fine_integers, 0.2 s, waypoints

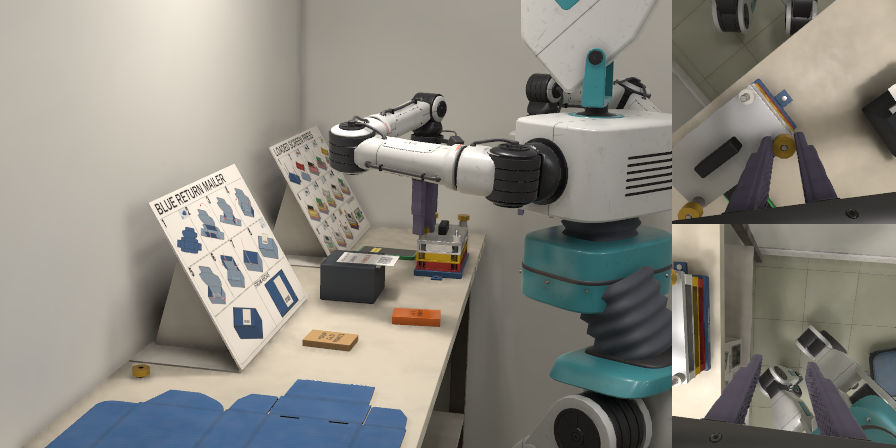R 291 -110 148, 0 0 -100, -82 -58 0, 54. L 438 81 105, 0 0 -100, -19 98 0, 27. Base. Camera -1026 1425 561, 78 -59 -22, -60 -80 1
29061,-10981,14817,27901,-14398,-16,5418,43776,8072,10477,-2968,31248,8,2689,0,0,0

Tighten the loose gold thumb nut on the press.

29059,-10990,14820,27901,-14399,-17,5418,43777,8045,10474,-2860,31249,7,4166,1,1,1
